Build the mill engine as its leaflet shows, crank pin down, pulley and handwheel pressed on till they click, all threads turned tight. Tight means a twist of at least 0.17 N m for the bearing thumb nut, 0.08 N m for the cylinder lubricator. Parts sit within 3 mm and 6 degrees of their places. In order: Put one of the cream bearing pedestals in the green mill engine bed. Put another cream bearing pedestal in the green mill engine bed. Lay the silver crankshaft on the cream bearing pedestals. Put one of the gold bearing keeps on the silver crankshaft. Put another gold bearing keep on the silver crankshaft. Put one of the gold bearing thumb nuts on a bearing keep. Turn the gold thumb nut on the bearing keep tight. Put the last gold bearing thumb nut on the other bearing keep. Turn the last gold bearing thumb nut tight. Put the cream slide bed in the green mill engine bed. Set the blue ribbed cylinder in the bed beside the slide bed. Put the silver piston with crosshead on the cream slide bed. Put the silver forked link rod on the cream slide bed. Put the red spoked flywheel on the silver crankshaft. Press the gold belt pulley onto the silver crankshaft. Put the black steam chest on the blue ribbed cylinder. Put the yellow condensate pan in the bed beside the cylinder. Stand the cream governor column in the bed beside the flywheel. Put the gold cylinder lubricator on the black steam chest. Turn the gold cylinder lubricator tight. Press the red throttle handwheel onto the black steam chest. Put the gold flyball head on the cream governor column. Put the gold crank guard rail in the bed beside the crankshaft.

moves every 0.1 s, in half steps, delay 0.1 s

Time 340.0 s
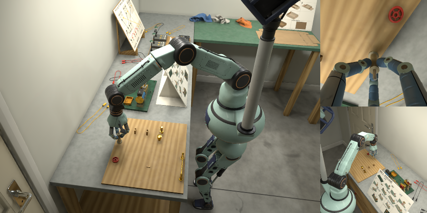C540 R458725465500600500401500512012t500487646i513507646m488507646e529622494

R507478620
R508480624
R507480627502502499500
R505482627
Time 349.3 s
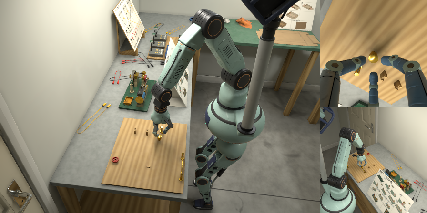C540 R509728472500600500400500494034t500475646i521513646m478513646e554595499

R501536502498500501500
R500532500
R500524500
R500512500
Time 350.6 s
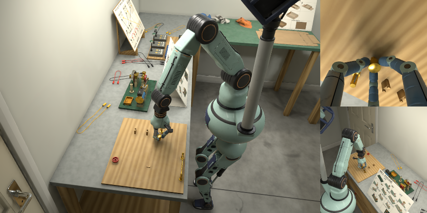C540 R509736472500600499400500494021t500483647i517510647m484509647e549599496

R500502500t500504498i495497498m505497497
Rt500507496i491494495m509495495
Rt500509495i489494494m511494494
Rt500508496m510494495
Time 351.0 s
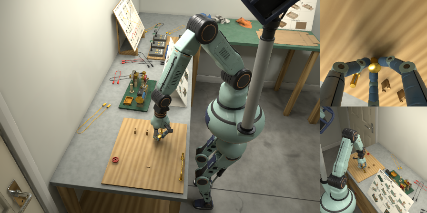C540 R509736472500600499400500494019t500484646i516509646m485509646e548599496

hold
hold
R499480502500496500500
R498460507500490500500
R493442514500476500500
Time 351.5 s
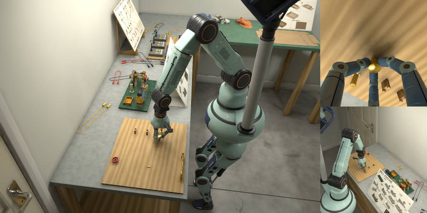C540 R509735473500600499400500493018t500484646i516509646m485509646e549599497

R490432525502460499500
R483428538502446499500
R478428549502436499500
R474436557500428500500
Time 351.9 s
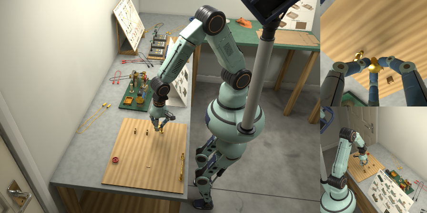C540 R506721478500600499406500465018t500484646i516509646m485509646e557591504

R473448561500426500500
R472458565502424501500
R470466566502424501500
R470472566502424501500
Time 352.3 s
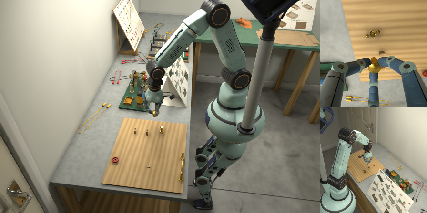C540 R500709491500600499439499421018t500484646i516509646m485509646e562587511

R470478566502426501500
R468482568502424501500
R469486570504424499500
R467488573504424499500
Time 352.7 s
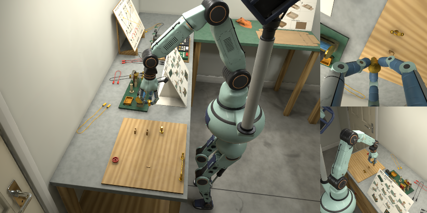C540 R494703506500600499492499400018t500484646i516509646m486509646e562587517

R465492578502424501500
R463496580501428502500
R465498580502432501500
R467502573502444501500
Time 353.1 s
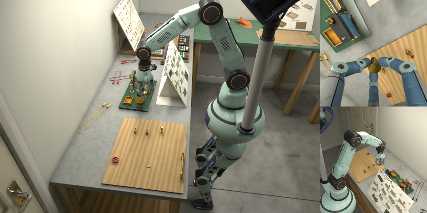C540 R486702523500600499546499411018t500484646i516509646m485509646e557589522

R470504566502454499500
R476506552502468499500
R485506537501480502500
R492504519501490502500m509493495
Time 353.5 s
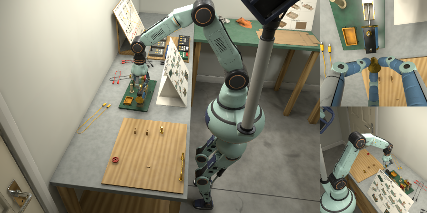C540 R479702537500600500574500433018t500484646i516509646m486509646e552593528

R498500507
hold
hold
hold
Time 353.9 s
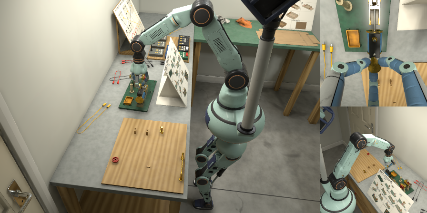C540 R478703540500600500577500436018t500484646i516509646m485508646e551594529

R500504500499500498500
R500508500497500497500
R501510502495500495500
R501510502495500495500
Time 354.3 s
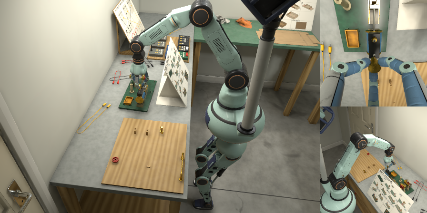C540 R478704540501600498577498436018t500484646i516509646m485508646e551594529

hold
R500502500498500499500
R500504500
R501508502
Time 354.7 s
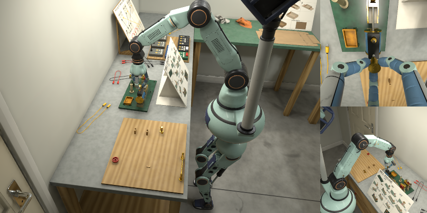C540 R478705540503600496577495436018t500484646i516509646m485508646e549596530

R500508500
R500508500
R500510500
R500510500
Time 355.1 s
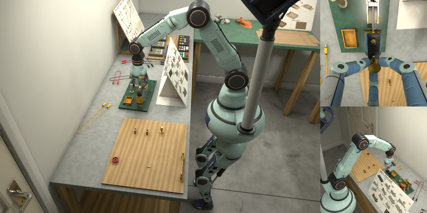C540 R478707540503600496577495436018t500484646i516509646m485508646e548596530

R500510500
R500508500
hold
R500504500
hold
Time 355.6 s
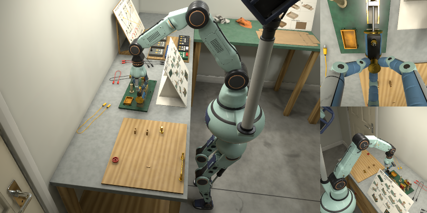C540 R478709540503600496577495436018t500484646i516509645m485508646e547597530

hold
R500500500
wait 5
R500500500502524499500
R500500500501550498500i491495496m510494495
R501500502501574498500
R499502502503592497500
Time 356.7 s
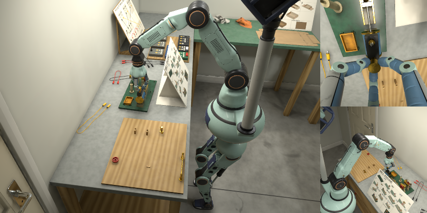C540 R478709540503600496564495423018t500484646i516509646m485508646e547597530

R499500502503598495500
R501500502503602495500
R501502502503602495500
R501500502503602495500
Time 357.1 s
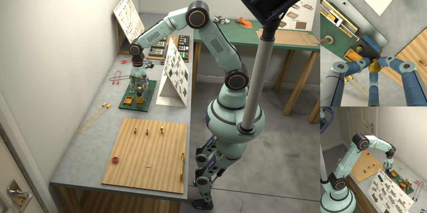C540 R478709540503600496497496400018t500484646i516509646m486509646e547597530

R501500502503600495500
R501500502503600497500
R501500502503600497500m508493495
R501500504501600496500
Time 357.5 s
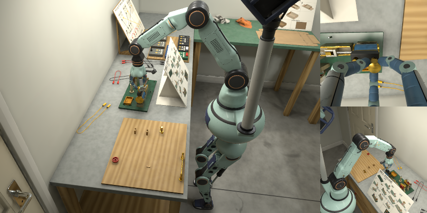C540 R478709540503600496428500430018t500484646i517509646m486509646e547597530

R501502504501600496500
R502502501503600495500
R502500499503600495500
R502500501503602495500i489496495m506493496
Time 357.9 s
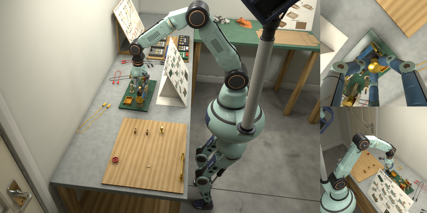C540 R479709541503600496400503499018t500484646i517508646m487508645e547597531

R504500501503602495500
R504500499503600495500
R502502499503600495500
R502502499503602495500
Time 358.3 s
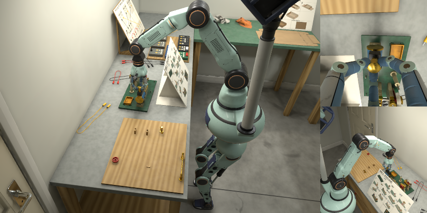C540 R479708540503600496428506569018t500484646i516508646m486508645e548596531

R502500499503600497500
R502500499503600497500
R501500498501600496500
R499500498501602496500
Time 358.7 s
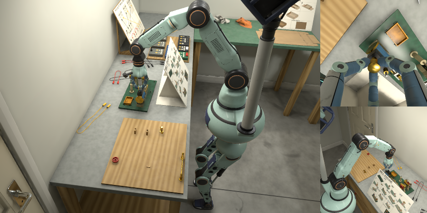C540 R479709540503600496496504600018t500483646i516508645m486508645e548596530

R499500498503600495500
R499500498503600495500
R499500498503602495500
R499500498503598495500
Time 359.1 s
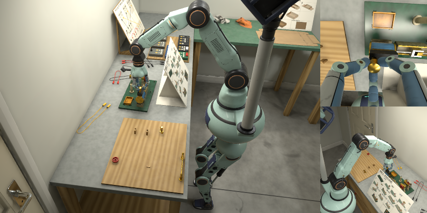C540 R479709540503600496574501568018t500484646i516509645m485508645e548596530

R499500498503582497500
R500500500501560498500
R500498500499534498500
R500500500500510500500
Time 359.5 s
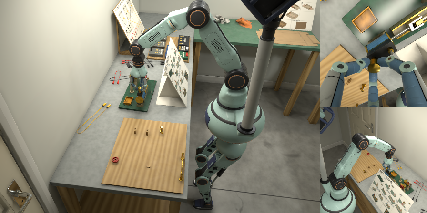C540 R479709540503600496598498522018t500484646i516509645m485508646e548596530

R500500500t501509495i491496496m508494496
hold
Rt500507497i493497497m506495497
R501500502505500503500t500502499i498499499m502498499
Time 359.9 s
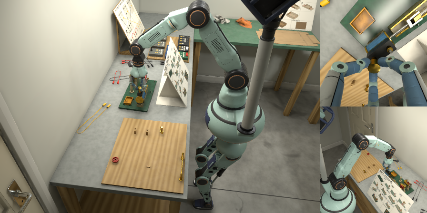C540 R479709540503600496598498517018t500484646i515509645m485508646e548596530

R502500501508496506500t500499501i501500500m499500500
R502500501505476505500t500497500i503501500m497502500
R502500499502450501500t500497500i503502500
R500500500502424501500i502501500
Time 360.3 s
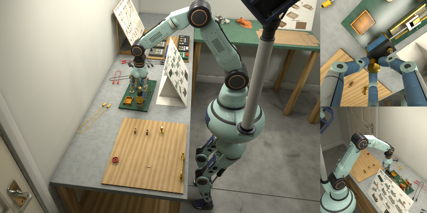C540 R479709540500600500597500525022t500481647i517510645m483508646e549595529

R500500500501404502500t500499500i499500500
R500500500500398500500t500498500i500500501m499501500
R500500500500394500500t500498500i501500501
R500500500500396500500t500498500m499501501
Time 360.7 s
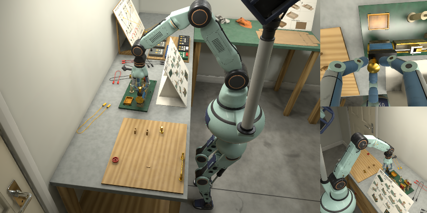C540 R479709540500600500560500580026t500479646i518511646m482510646e549595529

R500500500502394499500i501501500
R500500500502394499500m499501500
R500500500500396500500
R500500500500396500500
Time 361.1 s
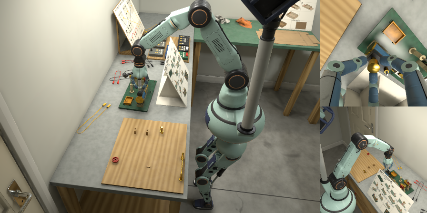C540 R479709540500600500485500599029t500477646i519511646m480511647e549595529

R500500500500394500500
R500500500500394500500
R500500500502394499500
R500500500502394499500
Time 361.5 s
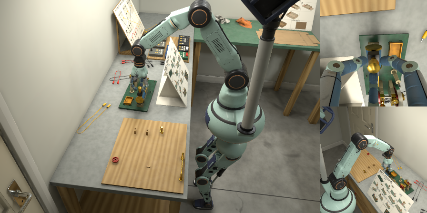C540 R479709540500600499419500558030t500477646i520512646m480511646e549595529

R500500500500396500500
R500500500500396500500
R500500500502396499500
R500500500502396499500
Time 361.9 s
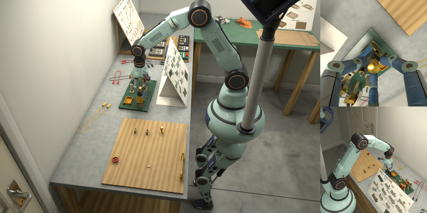C540 R479709540500600500402500482030t500477646i520512646m480511646e549595529

R500500500500396500500
R500500500500396500500
R500500500502396499500
R500500500502394499500
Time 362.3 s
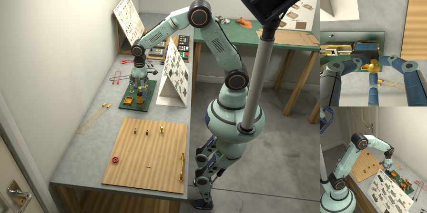C540 R479709540500600500453500412030t500477646i520512646m480511646e549595529

R500500500500394500500
R500500500500394500500
R500500500500396500500
R500500500502396499500
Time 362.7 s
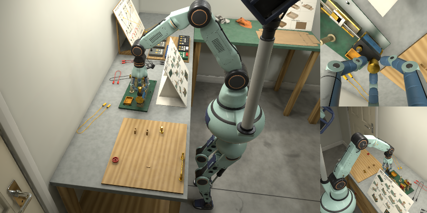C540 R479709540500600500521500402030t500477646i520512646m480511646e549595529

R500500500502398499500
R499500498500414500500
R500500500500436500500
R500502500500466500500
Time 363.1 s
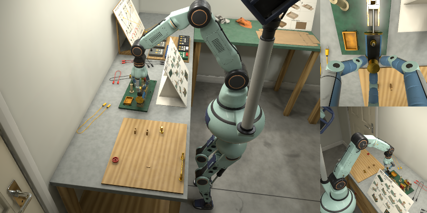C540 R479709540500600500581500442030t500477646i520512646m480511646e549595529

R500506500
hold
hold
hold
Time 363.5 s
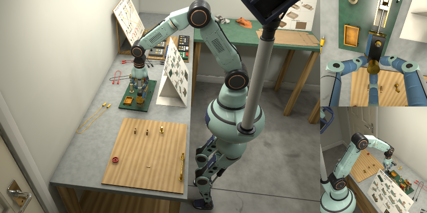C540 R479710540500600500589500455030t500477646i520512646m480511646e549596529

Rt500505500i497498500m504498500
hold
Rt500505500i496498500
Rt500505500i496498500m504498500
Rt500500499i496498500m504498500
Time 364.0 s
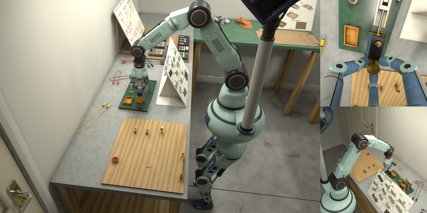C540 R479709540500600500589500455022t500482647i517510646m483509646e549596529

Rt500499500i496497500m499500500
Rt500505498i496497498m504498498
Rt500510496i492495495m509495495
Ri492495495m510495495
hold
Rt500508497m509494496
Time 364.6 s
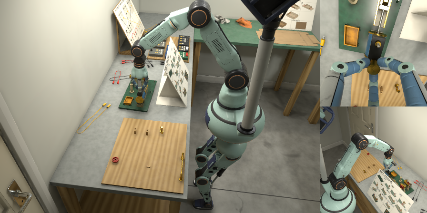C540 R479710540500600500589500455018t500484646i514509646m485509646e549596529

Ri492495495
R500500500500512500500i491495495m509494495
R500500500500536500500i491494495
R500498500500564500500t500509496m510493495
R500498500500588500500i490494495
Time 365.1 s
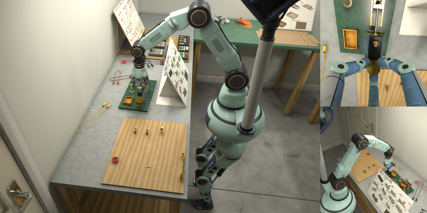C540 R479710540500600500574500433018t500484646i514508646m485509646e549596529

R500500500500600500500
R500500500500604500500t500511495i488493493m512492493
R500500500500604500500
R500500500498606501500
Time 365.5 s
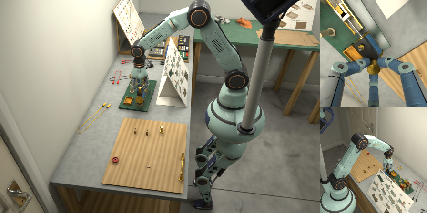C540 R479710540500600501516500401017t500484646i514508646m485509646e549596529

R500500500498606501500
R502498499500604500500
R500498500500604500500
R500500500500606500500
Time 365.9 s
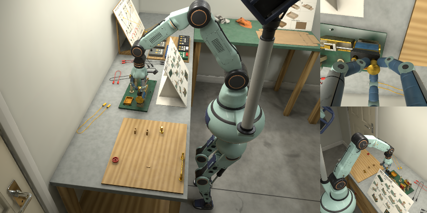C540 R479709540500600500440500420017t500484646i514508646m486509646e549596529

R500500500498604501500
R500500500498604501500
R500500500500606500500
R500500500500606500500
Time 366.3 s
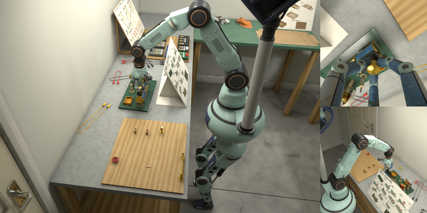C540 R479710540500600500401500487017t500484646i514508646m486509646e549596529

R500500500498606501500m511491493
R501498502498606501500
R501498502500604500500
R500500500500604500500
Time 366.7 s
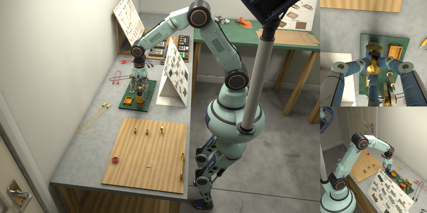C540 R479709540500600500422500563017t500484646i514508646m486508646e549596529

R500500500500604500500
R500500500500606500500
R500498500500604500500
R502498499500606500500
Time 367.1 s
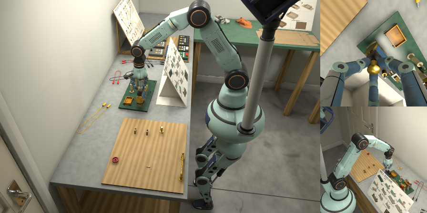C540 R479710540500600500490500600017t500484646i514508646m485508646e549596529

R502498499501606502500
R500500500501606502500
R500500500498606501500
R500500500498606501500
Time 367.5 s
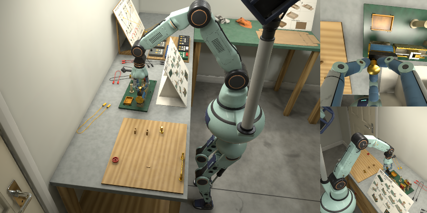C540 R479710540500600500565500576017t500484646i514508646m485508646e549595529

R500498500500594500500
R500498500500574500500
R500500500500550500500
R502500499500522500500
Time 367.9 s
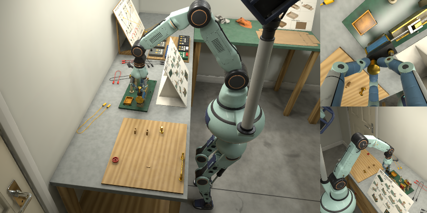C540 R479710540499600500597501523017t500484646i514508646m485508646e549595529

hold
R500498500
hold
Rt500506498i494497497m506495497
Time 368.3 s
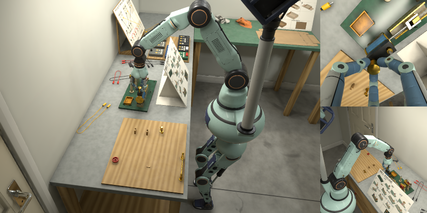C540 R479710540499600500599501517017t500484646i514508646m485508646e549595529

R502500501t500501500i500499500m501500500
Rt500498500i502501500m498501500
Rt500496500i503502500m497502500
Rt500496499i503502499m497502499
